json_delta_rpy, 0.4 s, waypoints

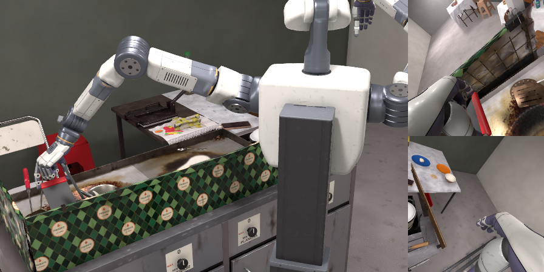R 642 -82 800, 0 0 -100, 100 0 0, 96, tips 15 -12 123, 21 106 124, 4 106 125, -13 107 122, -28 104 102. L -118 816 440, -1 -1 -100, 79 -62 0, 57, tips 14 2 124, 15 -95 126, 6 -45 63, -10 -43 56, -22 -42 51. Base. Camera -1330 -143 1236, 86 30 -41, 31 -95 -4

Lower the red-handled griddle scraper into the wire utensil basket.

{"right": {"position": {"x": 0.0, "y": 0.1, "z": 0.0}}, "left": {"position": {"x": -10.3, "y": -13.5, "z": -20.3}, "rotation": {"roll": -0.1, "pitch": 0.1, "yaw": 0.8}, "grip": 0.44, "thumb": {"thumb_x": 0.2, "thumb_y": -18.9, "thumb_z": 1.1}, "index": {"index_x": 0.8, "index_y": 18.1, "index_z": 1.0}, "middle": {"middle_x": 0.0, "middle_y": 0.0, "middle_z": -0.1}, "ring": {"ring_x": -0.1, "ring_y": -0.2, "ring_z": -0.4}, "little": {"little_x": 0.7, "little_y": 0.8, "little_z": 0.7}}, "base": {"forward": -0.1, "left": 0.0, "turn_left": 0.0}}
